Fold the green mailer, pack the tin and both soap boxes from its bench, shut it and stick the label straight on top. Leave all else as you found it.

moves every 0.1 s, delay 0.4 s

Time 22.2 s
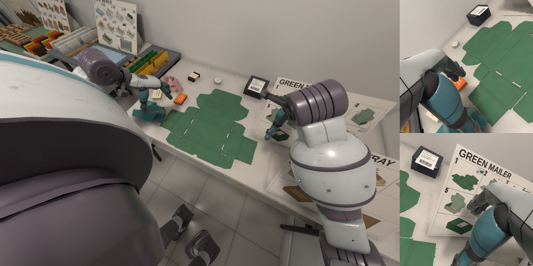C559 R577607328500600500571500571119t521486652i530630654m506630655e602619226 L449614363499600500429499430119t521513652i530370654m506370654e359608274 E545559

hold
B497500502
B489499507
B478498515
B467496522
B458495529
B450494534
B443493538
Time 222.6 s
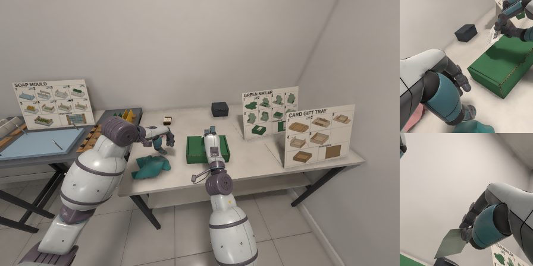C542 R510609377496531595498405531000t521554651i530566654m506566652e546657215 L459620363516599505461511408031t522468653i529416655m505416654e388634260 E504542

R500499500t506521491i500480491m501497498e539495517
Re540494518
R500501500500500500500m500497498e538493519
R500500500500502505500m500497499e521495514
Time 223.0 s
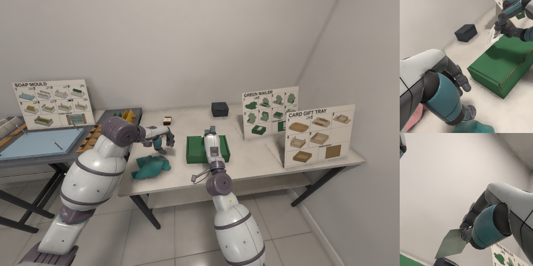C542 R510609377496531595498405531000t521554651i530566654m506566652e561657220 L459620363516599505461511408031t522468653i529416655m505416654e388634260 E504542

R500501500500505512500e501498508
R499502500499506516500e492501505
R500504499499507517500e490501505
R500506499499507517500e490501506
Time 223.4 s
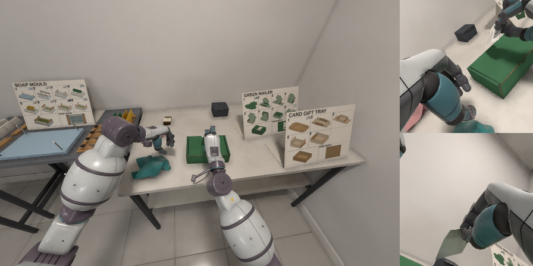C542 R510609377497531595502405531000t520554651i528566654m506565652e575654227 L459620363516599505461511408031t522468653i529416655m505416654e388634260 E504542

R500506499500507516500e491500507
R500508499499507516500e492500508
R501509499499507516500e492500508
R500508499499505511500e498499508
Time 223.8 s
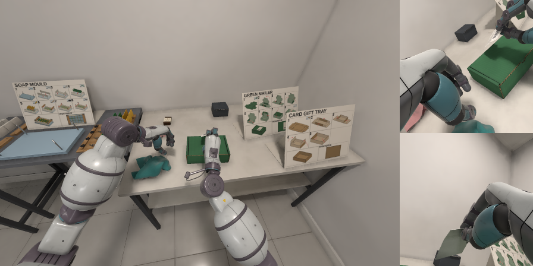C542 R511611377497531595529409531000t520554651i528566654m506565652e572654229 L459620363516599505461511408031t522468653i529416655m505416654e388634260 E504542

R500506500e505498508
Re506498505
hold
R500500500500500500500
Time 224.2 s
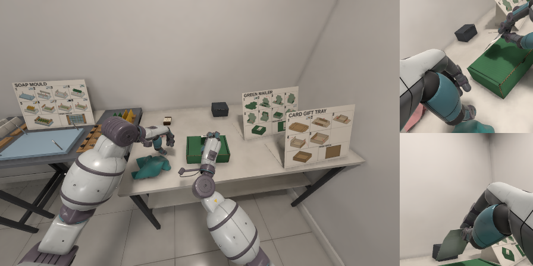C542 R511615376499532595550418528000t520554651i528566654m506565652e570654233 L459620363516599504461511408031t522468653i529416655m505416654e388634260 E504542

hold
L501500501t500499500i500502500m500501500
R499504500500501502500i501479490e500500502 L513500510502506499500t500496500i500506500m500505500
R497510500500502504500e501500504 L527500521506513498500t500495500i500506500
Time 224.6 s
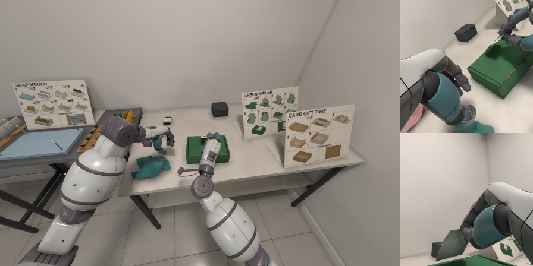C542 R511616376499532595551418528000t520554651i528566654m506565652e571654234 L459621363516599504461511408031t522468653i529416655m505416654e388634260 E504542

R498514499e504499503 L535500528508516498500t500495500m500504500
R499514497500501501500e508498502 L537500530509516498500t500494499i500505499
R500513495500500501500e508499499 L537499529509516497500t499500500i500501500
R500512494e505500495 L536499528509517497500t499500500
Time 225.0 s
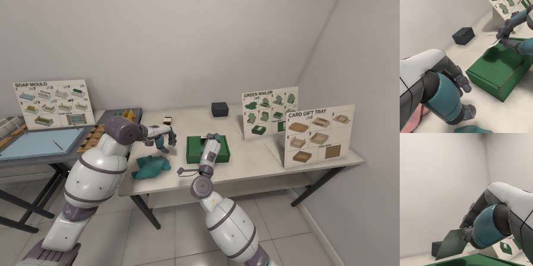C541 R510617376499532595553420527000t522554651i531565654m506565652e572654235 L465620368518598507453515413024t522465653i529421655m505420654e390634264 E504542

R500512493 L536500529509517497500t500501500
R500512494 L536500529509516497500
R501509496 L539503527508515497500e527497524
L544505524507513497500
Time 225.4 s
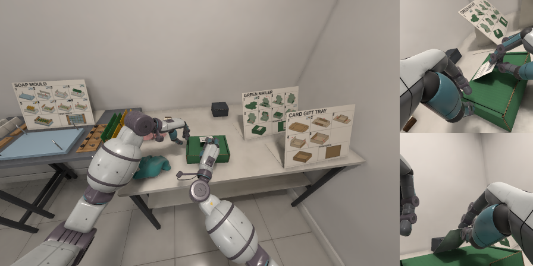C542 R510623374499532595555421527000t522554651i532565654m506565652e574653234 L481620381523596513434526430019t521462653i529423655m505422654e398632275 E504542

L548511516505508498500
R500500500 L548514508503504499500
L533511502
L513504500
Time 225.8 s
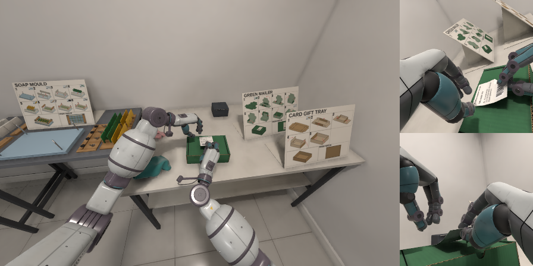C542 R510627372500532595555421527000t522554651i532565654m506565652e575653232 L499621393531594517421535450019t521462653i529423655m505422654e409630286 E504542

hold
hold
hold
hold
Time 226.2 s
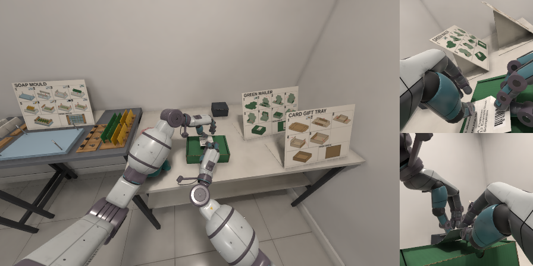C542 R510627372499532595555421527000t522554651i532565654m506565652e575653232 L512626395532593518419537454019t522462653i529423655m505422654e418631289 E504542

hold
R501500500 L500499500
hold
hold
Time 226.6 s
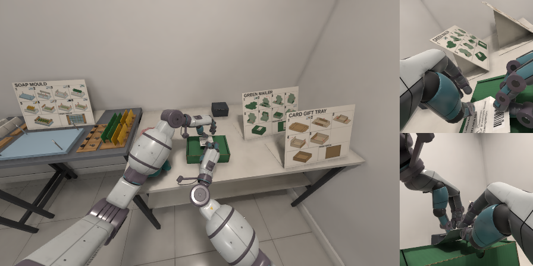C542 R510627372499532595555421527000t522554651i532565654m506565652e575653232 L513626395532593519420537453019t522462653i529423655m505422654e418631289 E504542

hold
R500500498500502500500t506520492i497479490m500499500 L501501500
R500500497500503500500 L501502500
R500500497500502500500 L501503500
R500500497500502500500 L501503500
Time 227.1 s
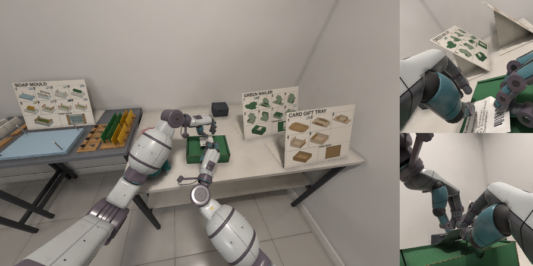C542 R511627372499532595555421527000t522554651i532565654m506565652e575653232 L513626395532593519420537453019t522462653i529423655m505422654e418631289 E504542

L501505500
L500506500
L499507500
L499507500
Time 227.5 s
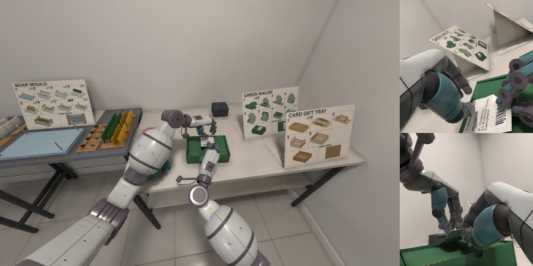C542 R511627371502532595556421525000t520554651i528566654m506565652e573654231 L513626395532593519420537453019t522462653i529423655m505422654e418632289 E504542

L500505500
hold
hold
L500502500
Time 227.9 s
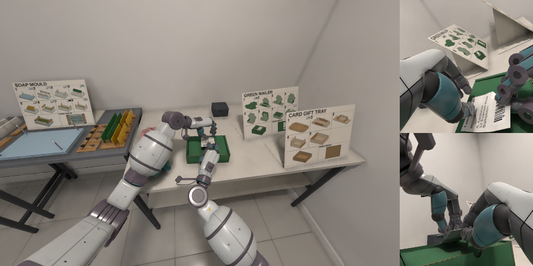C542 R511627371503532595556421525000t520554651i528566654m506565652e573654231 L513629395532593519420537453019t522462653i529423655m505422654e418632288 E504542

L500505500
L500508500
R500500500 L500509501
Lt499503501
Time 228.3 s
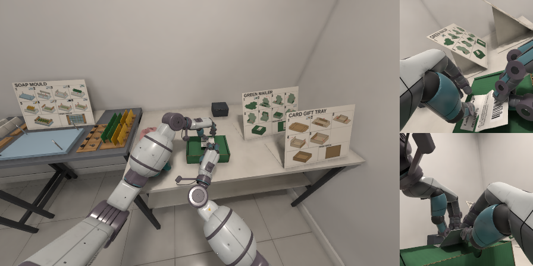C542 R511627371503532595556421525000t520554651i528566654m506565652e573654231 L513630395532593519420537453019t522461653i529423655m505422654e418633288 E504542

L502508501
Lt498505502
Lt498506502
hold
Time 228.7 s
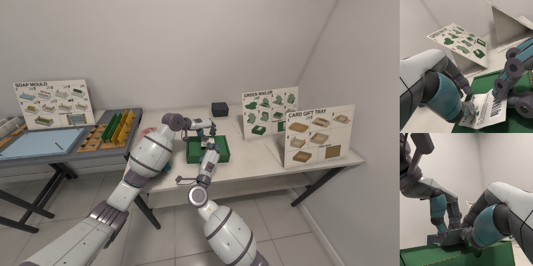C541 R511627371503532595556421525000t520554651i528566654m506564652e573654232 L513631395532593519420537453016t522458652i529423655m505422654e418633288 E504542

Rt504511496i501488495m501500500 Lt498507502
R500499501t499500500i500499500m500499500
R500498501t500499500i500501500m500501500 L502507501t498508502
R500497502
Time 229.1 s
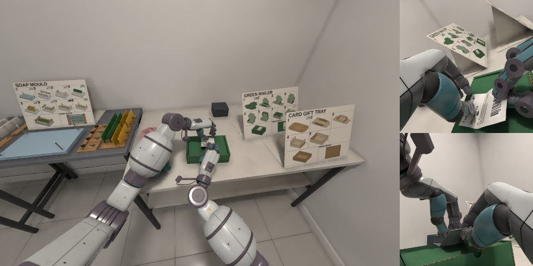C541 R511627371503532595556421525000t520554651i528566654m506564652e573654232 L513631395532593519420537453016t522458653i529423655m505422654e418633288 E504542

Rt500499500i499501500m500502500 L501507502t498509502
R499498501t500498500m500502500 L501507501
Rt500494500i499504499m500507500 L501506501t498509502
Rt500487501i501509500m500512502 Lt498509501
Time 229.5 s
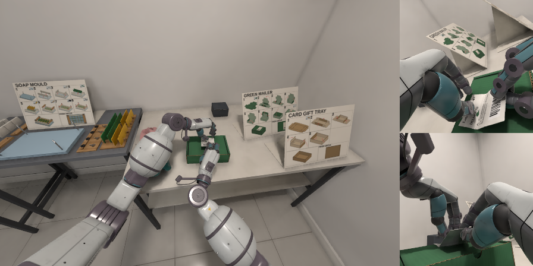C541 R511626371503532595556421525000t521553652i528568655m506565652e573654232 L513630395532593519420537453017t521459653i529423655m505422654e418633288 E504542

R500500500t500485501i502509500m500514502
Rt501486502i502504501m500507502 Lt499509501
Rt502490501i501500500m500500501
Rt501500501
